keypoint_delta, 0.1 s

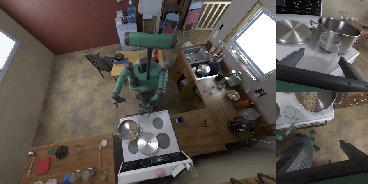R -276 1081 315, 0 100 0, -97 0 -25, 110. L 2 1394 221, -49 42 -76, -84 0 54, 110. Base. Camera 1528, -6 92 39, 100 7 0

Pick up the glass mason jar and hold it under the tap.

R500500500500500500500500500 L477514482494499512487499501 B500500500
